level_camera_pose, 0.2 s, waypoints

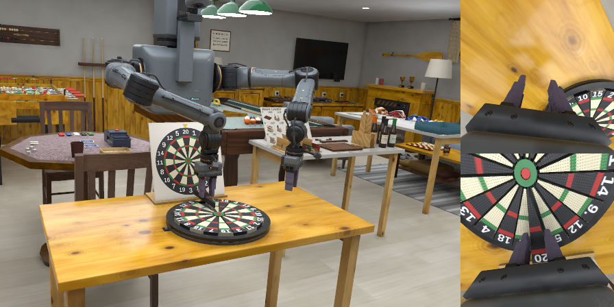R -53 512 1500, -1 100 1, -88 0 -48, 31. L 270 475 1550, 0 100 0, -43 0 -90, 47. Base. Camera 586, 2 23 97, 100 -7 0
R487628625499600501412500452031 L568619637500600500457500410047 B500500500

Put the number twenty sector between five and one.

R486630625500600502412501453027
